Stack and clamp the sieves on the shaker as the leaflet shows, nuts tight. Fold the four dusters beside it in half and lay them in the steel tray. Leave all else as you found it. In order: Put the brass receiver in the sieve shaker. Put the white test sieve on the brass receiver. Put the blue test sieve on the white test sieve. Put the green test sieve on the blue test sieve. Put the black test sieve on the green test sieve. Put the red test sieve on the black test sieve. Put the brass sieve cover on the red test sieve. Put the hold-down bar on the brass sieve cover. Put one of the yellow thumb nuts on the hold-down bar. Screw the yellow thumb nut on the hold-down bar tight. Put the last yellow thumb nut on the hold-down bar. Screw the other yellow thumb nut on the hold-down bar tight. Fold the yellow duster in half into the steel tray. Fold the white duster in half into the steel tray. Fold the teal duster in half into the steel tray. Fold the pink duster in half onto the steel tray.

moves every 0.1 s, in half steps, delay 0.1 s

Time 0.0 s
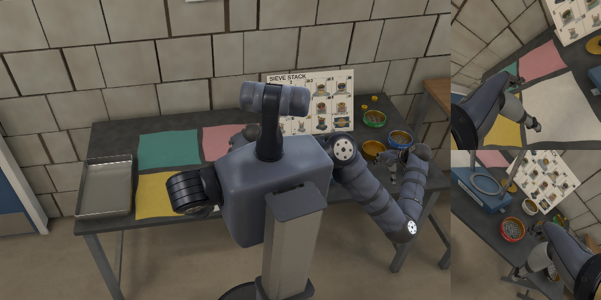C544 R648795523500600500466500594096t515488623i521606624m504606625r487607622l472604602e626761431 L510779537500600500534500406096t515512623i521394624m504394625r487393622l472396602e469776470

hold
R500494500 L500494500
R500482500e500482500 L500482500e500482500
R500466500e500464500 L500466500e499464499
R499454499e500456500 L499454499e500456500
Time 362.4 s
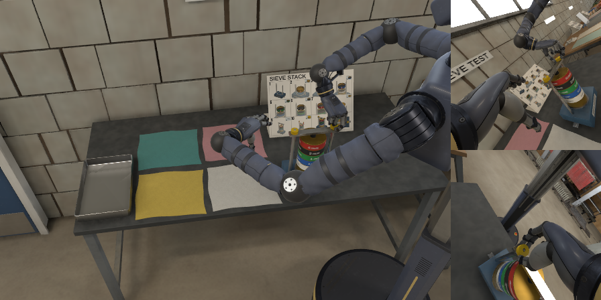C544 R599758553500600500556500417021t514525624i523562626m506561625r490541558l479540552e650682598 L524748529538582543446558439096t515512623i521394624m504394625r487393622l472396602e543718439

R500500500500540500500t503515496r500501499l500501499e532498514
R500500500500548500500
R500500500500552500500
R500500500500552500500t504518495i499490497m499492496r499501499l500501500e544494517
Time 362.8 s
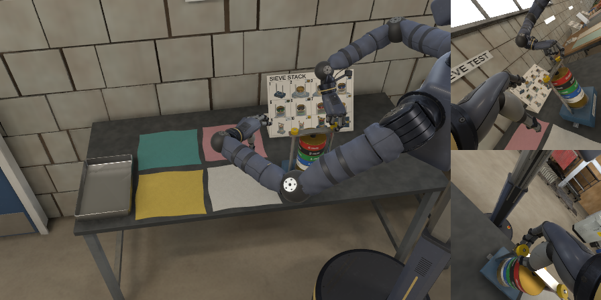C544 R599758553501600500531500405021t514525624i523562625m506561625r490542557l478541551e656681600 L524748529538582543446558439096t515512623i521394624m504394625r487393622l472396602e543718439

R500500500499552501500t504520495i499489497m499491496
R500500500500552500500t504522494i498488496m499490496
R501500499500552500500m500491496
R501500499500552500500e539488511
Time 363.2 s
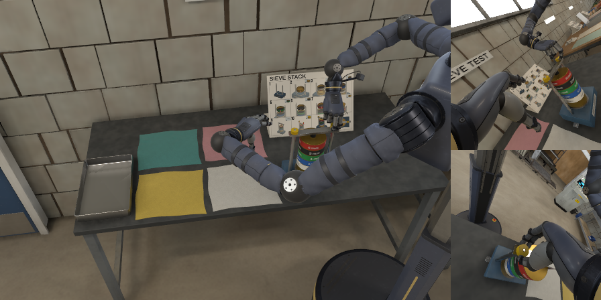C544 R599758553501600500487500401020t514525624i524562626m505560625r489543556l478542551e668680604 L524748529538582543446558439096t515512623i521394624m504394625r487393622l472396602e543718439

R501500499500552500500
R503500500501552501500
R503500500501552501500e522470507
R503500500500552500500
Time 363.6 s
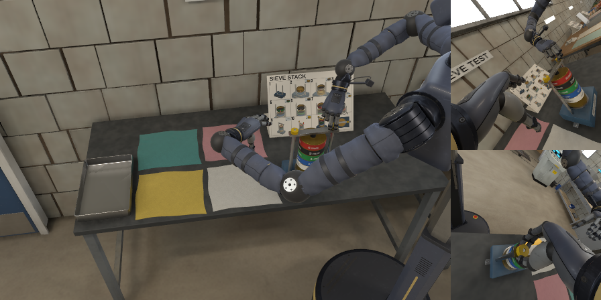C544 R599758553500600500449500414020t513526624i524561626m506561625r489543556l478542551e674676606 L524748529538582543446558439096t515512623i521394624m504394625r487393622l472396602e543718439

R503500500500552500500
R501500499500552500500e518496502
R503500497500552500500e533530500
R504500499500552500500
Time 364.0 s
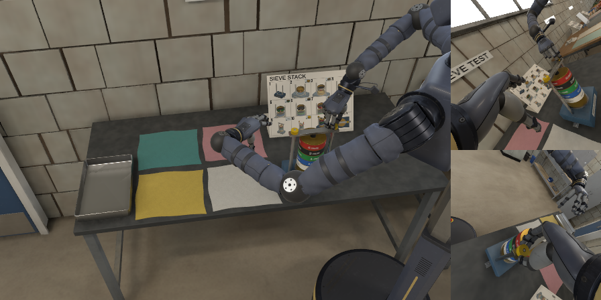C544 R598758553500600500419500441020t513526624i523561625m506561625r489543556l478542551e678675606 L524748529538582543446558439096t515512623i521394624m504394625r487393622l472396602e543718439

R503500497500552500500t506522494m500490496
R503500497501552499500
R501500499501554499500
R503502497500554500500
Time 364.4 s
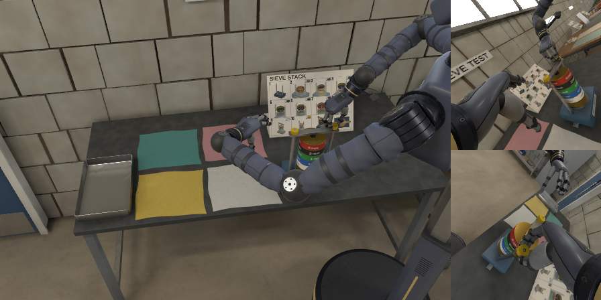C544 R598758554500600500403500477020t513526624i524562626m506561625r489543556l478542551e684686605 L524748529538582543446558439096t515512623i521394624m504394625r487393622l472396602e543718440

R503500497501552501500
R503500497501552499500t507521494e486540488
R500500497501554499500
R502500496501554499500
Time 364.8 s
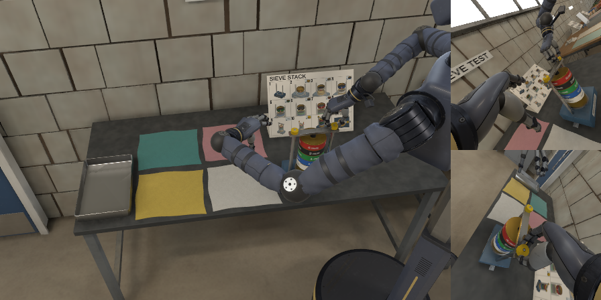C544 R598758554500600499401500517020t514526624i524562626m507561625r489543556l478542551e683696602 L524748529538582543446557439096t515512623i521394624m504394625r487393622l472396602e543718439

R502500496500550500500
R502500496500544500500e468528486
R502500496501536499500
R500500494501528499500
